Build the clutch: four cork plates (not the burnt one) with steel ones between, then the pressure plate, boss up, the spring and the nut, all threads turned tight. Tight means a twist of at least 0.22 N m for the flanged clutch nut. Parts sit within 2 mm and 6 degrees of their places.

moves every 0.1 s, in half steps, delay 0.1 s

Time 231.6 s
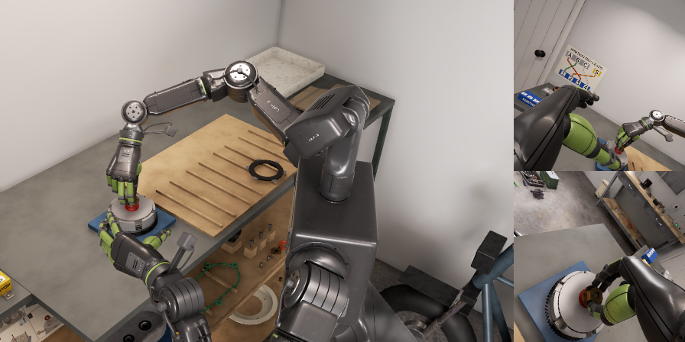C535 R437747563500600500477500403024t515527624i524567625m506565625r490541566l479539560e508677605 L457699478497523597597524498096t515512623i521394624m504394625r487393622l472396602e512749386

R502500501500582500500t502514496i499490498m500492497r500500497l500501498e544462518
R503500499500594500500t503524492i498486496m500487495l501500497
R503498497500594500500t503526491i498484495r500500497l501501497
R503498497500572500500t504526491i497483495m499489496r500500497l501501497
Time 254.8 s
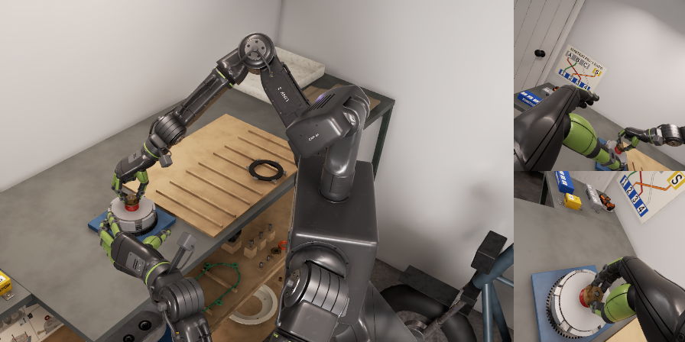C535 R438748563500600499401500486017t513531624i525564625m505563625r490542557l478541551e515653595 L457699478497523597597524498096t515512623i521394624m504394625r487393622l472396602e512749386

R501496498500518500500t503510497i499495498m500496498e499510508
R499496497500504500500t500499500i500501500m500501500r501499501l500499501e500512511
R501496498500494500500t500498500i501503500m500503500e503514514
R501496498500490500500t500496500i500505500m500505500e505514515
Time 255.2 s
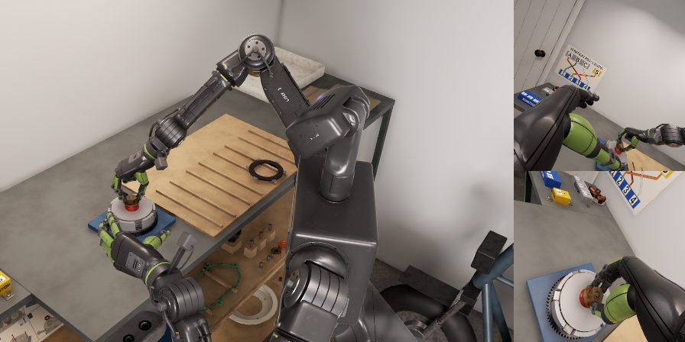C535 R437748563500600499400500492022t512528624i525566625m505565625r491541557l478541552e515656598 L457699478497523597597524498096t515512623i521394624m504394625r487393622l472396602e512749386

R501498498500480500500t501492500i500508500m500509500r500500502l501499502e506520522
R502498501500468500500t503492500i499505500m501507500r499500504l501498503
R502498501500460500500t502495500m501504500r500499504l501499505
R502500501500456500500t502499500r500500506
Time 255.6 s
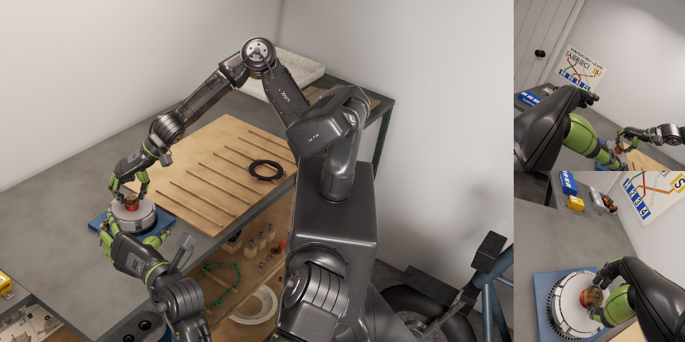C535 R437748562500600499404500471037t514520624i524572625m506573625r490540561l479539555e517661603 L457699478497523597597524498096t515512623i521394624m504394625r487393622l472396602e512749386

R502500501500452500500r500500504l500500503
R504500502499448502500r499501503
R504498502499440502500r499500502l500500502
R504498502500434500500
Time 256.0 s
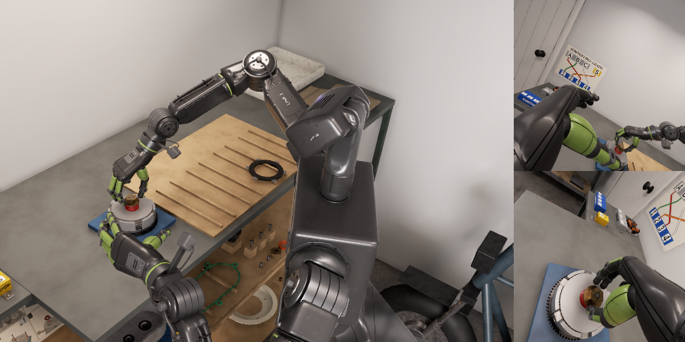C535 R437748563500600499423500437036t515521624i524572625m506573625r490540565l479539558e518676612 L457699478497523597597524498096t515512623i521394624m504394625r487393622l472396602e512749386

R502498501500428500500r500500501e472538495
R503500499500422500500e457506474
R502498496499416502500e445488456
R501498498499414502500e435482441
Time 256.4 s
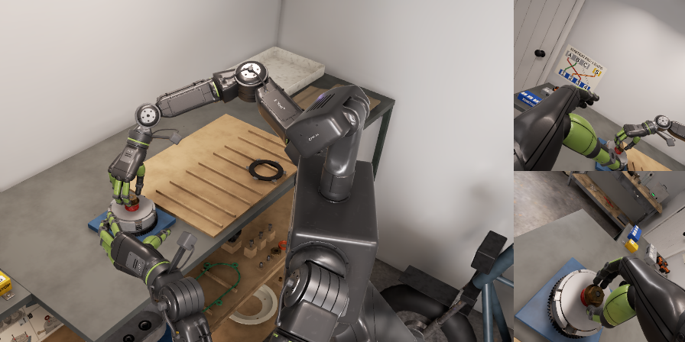C535 R438748563501600500469500405036t515521624i524572625m506573625r490540566l479539559e510680608 L457699478497524597597524498096t515512623i521394624m504394625r487393622l472396602e512749386

R501494498499436502500e449484449
R501494498499472502500
hold
R504498502500500500500
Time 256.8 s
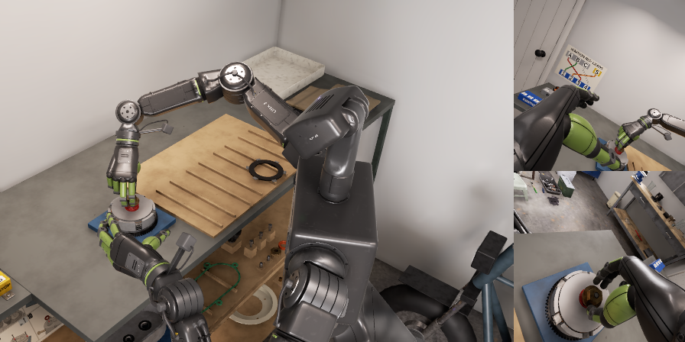C535 R437748563500600499498499400036t515521624i524572625m506573625r490540566l479539559e504678601 L457699478497523597597524498096t515512623i521394624m504394625r487393622l472396602e512749386

hold
R503500499
hold
R501500498500504500500t500501500
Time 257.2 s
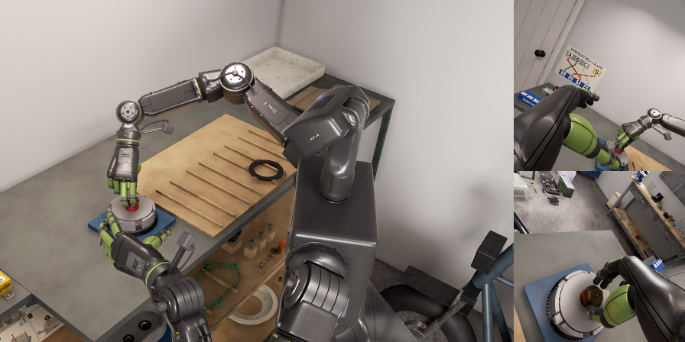C535 R437748563500600499498499400036t515521624i524572625m506573625r490540566l479539559e504678601 L457700478497523597597523498096t515512623i521394624m504394625r487393622l472396602e512749386

R500500500t500505500i500497500m500496500
hold
Rt500504500i500497500
Rt500504500i500497500m500496500
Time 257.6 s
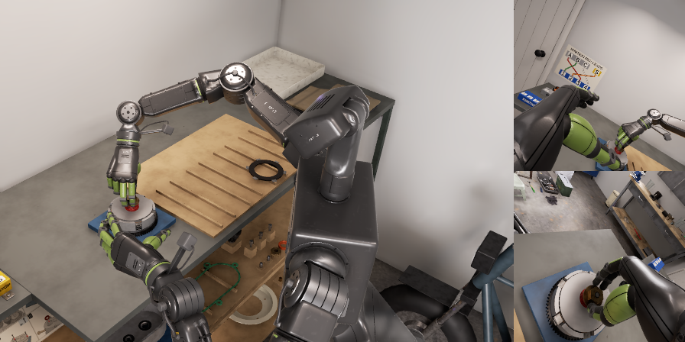C535 R437748563500600499496499400027t515526624i524568625m506569625r490540566l479539559e504678601 L457699478497523597597524498096t515512623i521394624m504394625r487393622l472396602e512749386

Ri500497500m500496500
Rt500504500i500497500m500501500
Rt500499500i500497500m500501500
Ri500497501
Rt500509498i499498499m500496499
Rt502521494i498492498m500490497r500500497l500500498
Rt502520494m500491497l501500497
Rt502522493i499491497m500489496r500500497
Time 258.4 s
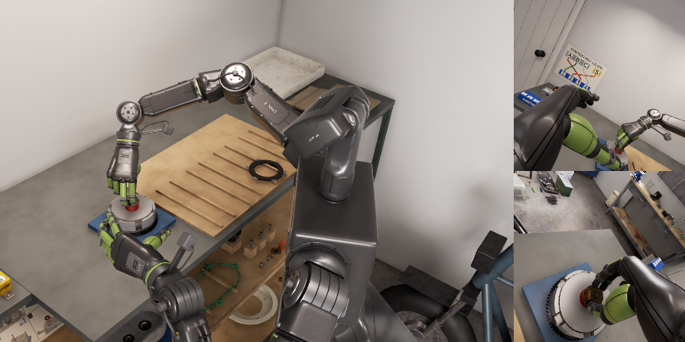C535 R437748563500600499496499400023t515529624i523565625m506569625r490540565l478539558e504678602 L457699478497523597597524498096t515512623i521394624m504394625r487393622l472396602e512749386

R503498499501510498500t502525491i499489496m499487495r500500497l501501497
R503498499503528499500t503527490i499488496m499486495r500500497e519496516
R503498499502552501500t504528489m499485494l500500498
R502498501502574501500t505530488i498487496r500500497l500500498e548478530
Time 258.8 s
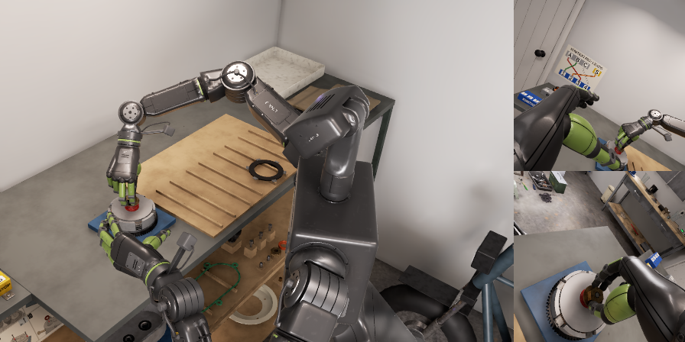C535 R437748562501600500481500402022t513529624i524564625m505568625r490540561l479540555e508676605 L457699478497523597597524498096t515512623i521394624m504394625r487393622l472396602e512749386

R502498501500588500500t505529489i497488496m500486495l500500498
R501498498500592500500r500501497l500501498
R501498498500576500500t506527490i497487496m500490497l500501498
R502498496500550500500t508530487i497486495m500490496r500501498
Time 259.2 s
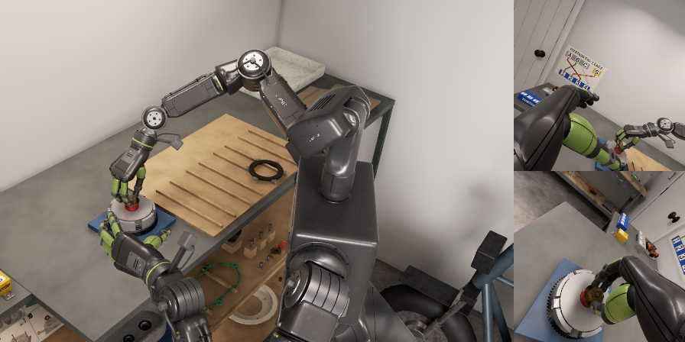C535 R437748563500600499427500432017t510531623i524564624m505564624r490541558l479540553e516664605 L457699478497524597597524498096t515512623i521394624m504394625r487393622l472396602e511749386

R499498497502534501500t511533485i497484494m500488495r500501498l500501499
R499498497503528499500t513536483i497483494m500486494l500501499
R500498500503528499500r500501499e489462459
R501498498503528499500r499502499e495476476
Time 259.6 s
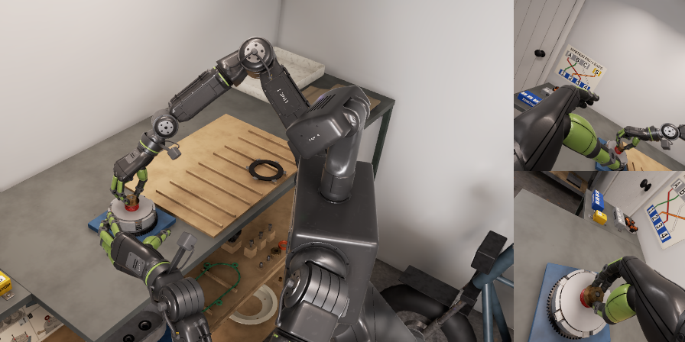C535 R437748563500600499412500453016t508532623i524563624m505563624r490542556l478542551e515655597 L457699478497523597597524498096t515512623i521394624m504394625r487393622l472396602e511749386

R501498498501528498500t514535483e498488488
R501498498500530500500e498496495
R501498498500530500500t516536482e498496495
R501498498501532498500e496498494
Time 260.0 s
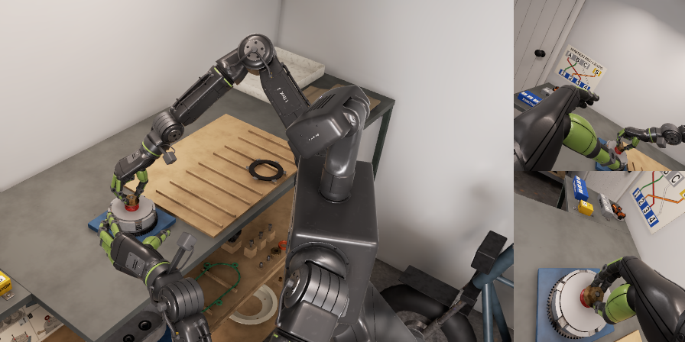C535 R438748563500600499404500472015t507533623i525562624m505564624r490543556l478542551e515654596 L457699478497523597597524498096t515512623i521394624m504394625r487393622l472396602e512749386

R499498497503532499500e495500496
R499498497503534499500t518535482i496483493e494506500
R498498499501536498500e493512506
R498498499501554498500e487526512
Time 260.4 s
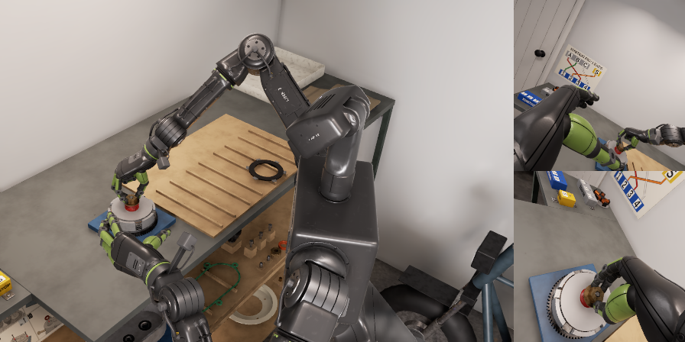C535 R438748563500600499400500495015t507533623i525562624m506564624r489543556l478542551e514655597 L457699478497523597597524498096t515512623i521394624m504394625r487393622l472396602e512749386

R499498497503576499500e473538508
R498496499502560501500t519536482e476530501
R498496499502528501500
Rt520536481
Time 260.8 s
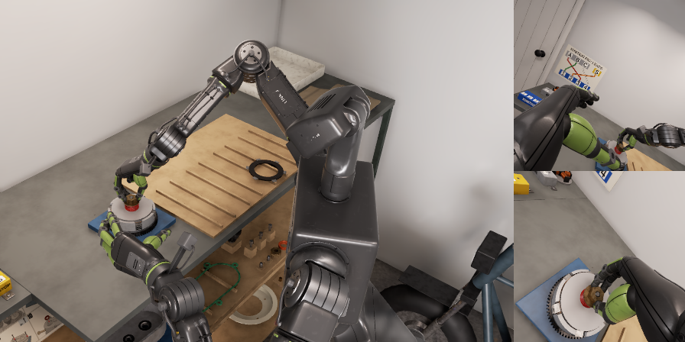C535 R438748562500600499406500534015t507533623i525562624m506563624r489543556l478542551e511661598 L457700478497523597597524498096t515512623i521394624m504394625r487393622l472396602e511749386

hold
Rt521537481i495483493
R498496499501516498500e490512503
R498496499501534498500e481526503
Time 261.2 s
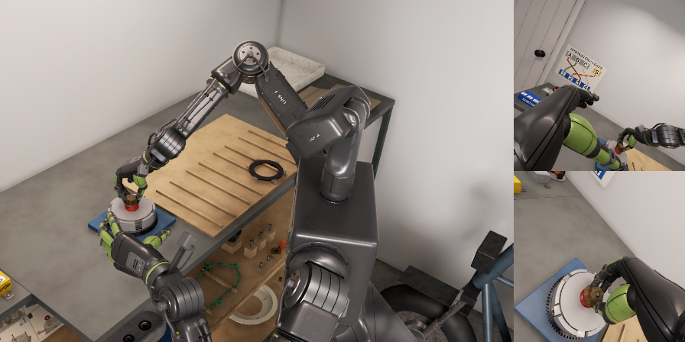C535 R438748562500600500407500536015t507533623i525563624m506563624r489543556l478542551e510662598 L457699478497523597597524498096t515512623i521394624m504394625r487393622l472396602e511749386

R498496499501558498500t522537480e465526486
R498496499500580500500e450536473
R500496500500562500500e462534482
R500496500501528498500
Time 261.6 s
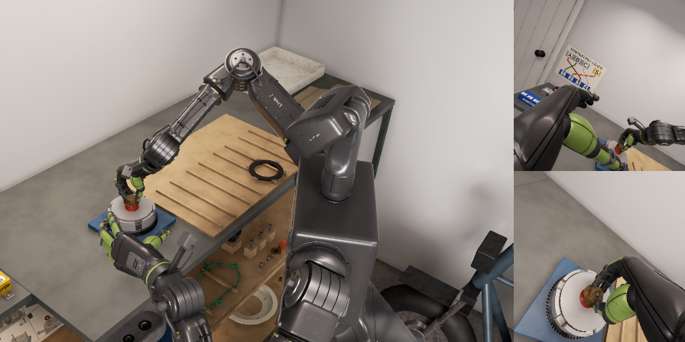C535 R438748562500600499426500567015t508533623i524563624m506563624r489543556l478542551e504667596 L457699478497523597597524498096t515512623i521394624m504394625r487393622l472396602e512749386

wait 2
Rt516533485i497484494m500489495
Rt509514496i499493498m500495498
Rt500499500i500501500m500501500
Rt501497500i500503500m500503500
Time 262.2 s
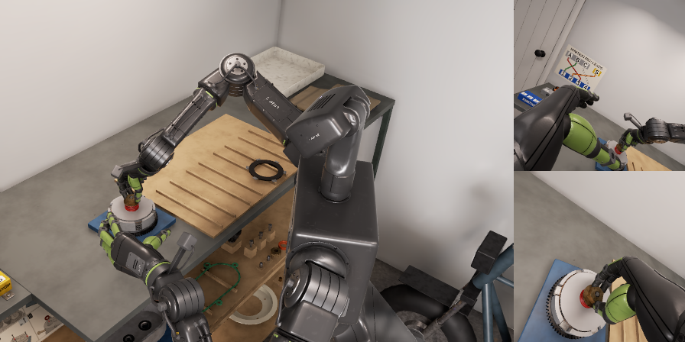C535 R437748562500600500434500575016t507532623i524563624m506563624r489543556l478542551e502669595 L457699478497523597597524498096t515512623i521394624m504394625r487393622l472396602e512749386

Rt501496500i500505500m500505500
Rt505489501i500511501m500510501r500498504l500499503
Rt508488501i500509501m500507501
Rt508491501i500504501m500504501r500498507l501498506
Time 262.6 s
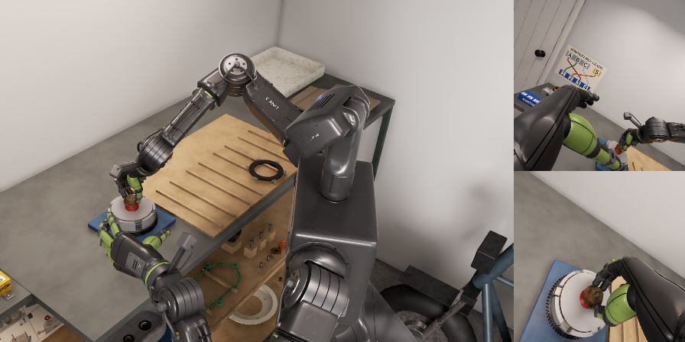C535 R437748562500600500435501576032t509524624i524571625m506571625r490542557l478541552e502669595 L457699478497523597597524498096t515512623i521394624m504394625r487393622l472396602e512749386

Rt504498500r500500504l501499503
Rt501502500r500500504l500500503
Rl500500502
Rr500500502
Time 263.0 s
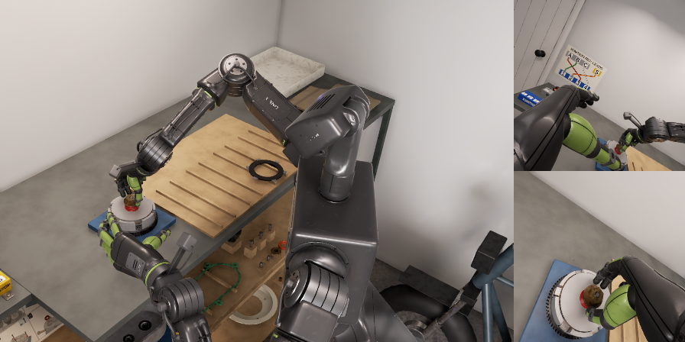C535 R437748562501600500435501576037t515520624i524573626m506573625r490541564l478540557e502669595 L457699478497523597597524498096t515512623i521394624m504394625r487393622l472396602e512749386

Rr500500502
Rt500496500i500504500m500504500l501500501
R502486501r500499501
R500470500r500499501
R504450500500500504500l500499501
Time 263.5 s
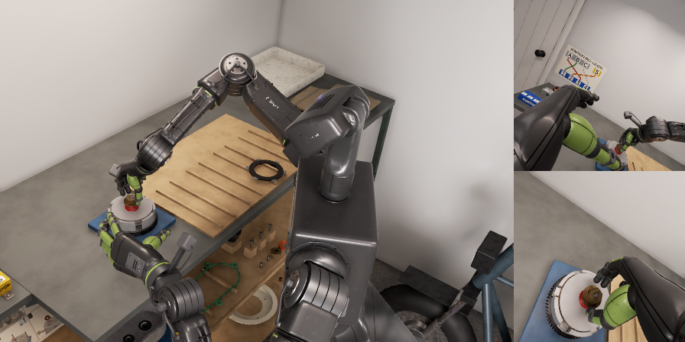C535 R437745562501600500435501576044t514517624i524577626m506577625r490540566l479540559e503667595 L457700478497523597597523498096t515512623i521394624m504394625r487393622l472396602e512749386

R512438498501500507500t501497500i500503500m500503500
R520434498503500514500t501492500i500507500m500508500e531476515
R532438496504500523500
R541446495502500531500
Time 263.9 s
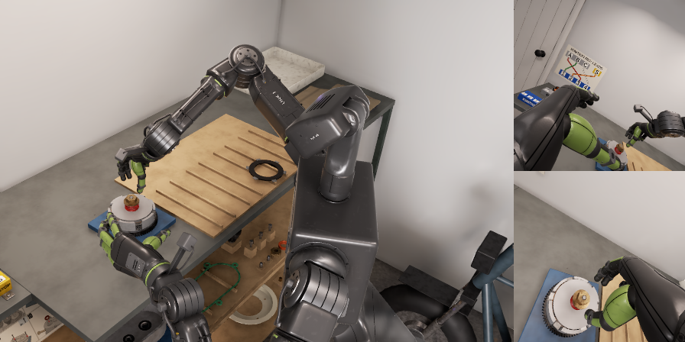C535 R441732562490599501435492576056t515511624i524582626m506583625r490540566l478539559e510662598 L457699478497523597597524498096t515512623i521394624m504394625r487393622l472396602e512749386

R543454494503500534500
R543458494504500532500
R543458496504500532500
R541460495504502532500
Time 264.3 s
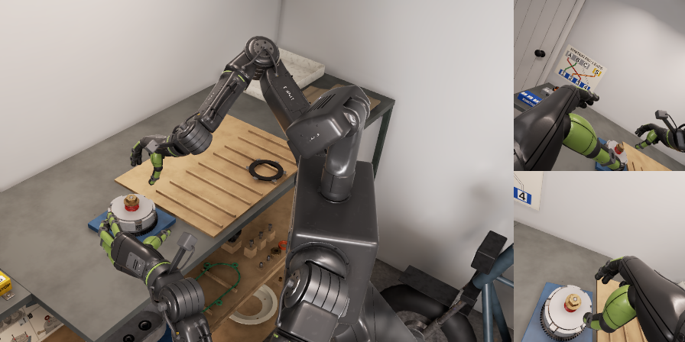C535 R449722561465594504439474575060t515509624i524584626m506585625r490540566l478539559e518658602 L457699478497523597597524498096t515512623i521394624m504394625r487393622l472396602e512749386

R538464496505500530500
R529472497504500523500
R520482498503500514500
R512490498501500507500
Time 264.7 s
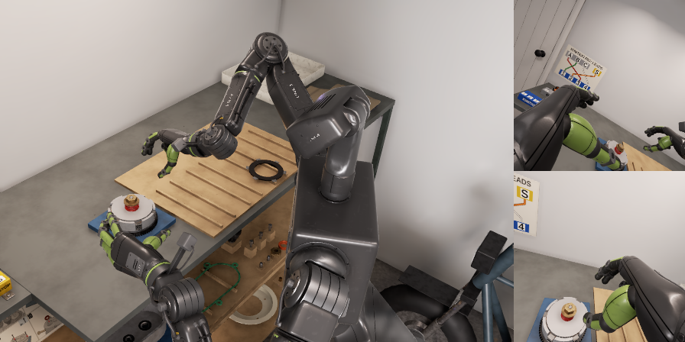C535 R455716560449586506445462575060t515509624i524584626m506585625r490540566l478539559e521656603 L457699478497523597597524498096t515512623i521394624m504394625r487393622l472396602e512749386

hold
hold
hold
R503498499
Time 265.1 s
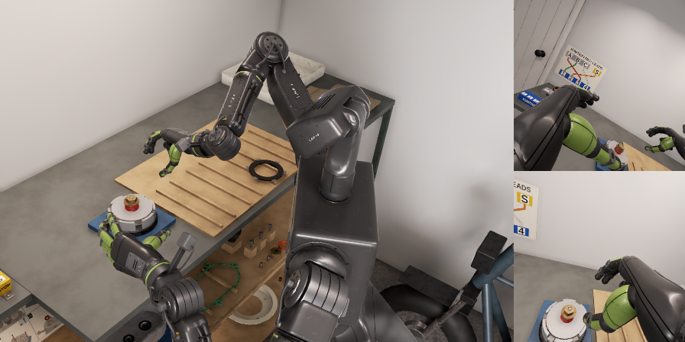C535 R455716560448585506446461575060t515509624i524584626m506585625r490540566l478539559e521656603 L457699478497523597597524498096t515512623i521394624m504394625r487393622l472396602e512749386

hold
hold
R502498501
hold
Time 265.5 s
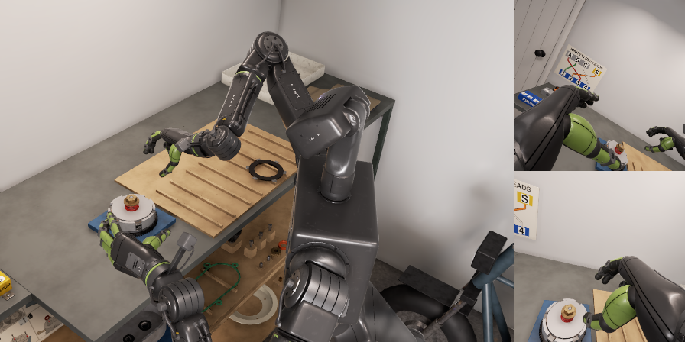C535 R455716560448585506446461575060t515509624i524584626m506585625r490540566l478539559e521656603 L457699478497523597597524498096t515512623i521394624m504394625r487393622l472396602e512749386

hold
hold
hold
hold
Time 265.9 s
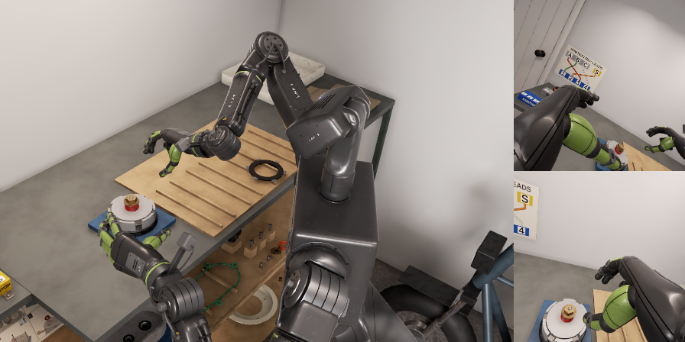C535 R455716560448585506446461575060t515509624i524584626m506585625r490540566l478539559e521656603 L457699478497523597597524498096t515512623i521394624m504394625r487393622l472396602e512749386

done
